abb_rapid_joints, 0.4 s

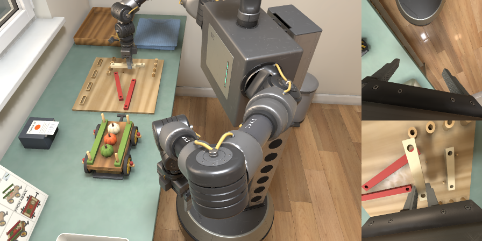R joints 96 77 -119 104 -67 -4 -45, 384 -550 845, 1 0 -100, -33 -94 0, 21. L joints 114 45 -126 140 -65 -3 -157, 364 298 940, 0 0 -100, -41 91 0, 110. Torso joints 739. Base. Camera 471 764 1761, -18 -67 -72, -96 27 0
T_ROB_R: MoveAbsJ [96.5,77.2,-119.3,103.6,-67.0,-4.2,-45.5], vmax, fine, tool0;
T_ROB_R: g_MoveTo 21.1;
T_ROB_L: MoveAbsJ [113.9,45.0,-125.8,140.1,-65.3,-2.9,-156.9], vmax, fine, tool0;
T_ROB_L: g_MoveTo 110.0;
Set_torso [739.0];
Set_base [0.0,0.0,0.0];

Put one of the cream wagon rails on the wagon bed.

T_ROB_R: MoveAbsJ [98.5,66.4,-113.3,116.4,-74.7,-3.8,-22.0], vmax, fine, tool0;
T_ROB_R: g_MoveTo 0.0;
T_ROB_L: MoveAbsJ [113.9,45.1,-125.8,140.0,-65.3,-2.9,-157.0], vmax, fine, tool0;
